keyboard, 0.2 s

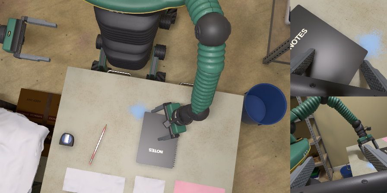R -324 1065 365, 99 7 -15, -16 5 -99, 110. L 55 1317 104, -49 87 -12, -23 0 97, 104. Camera 1346, 0 99 16, 100 0 0

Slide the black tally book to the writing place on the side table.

-
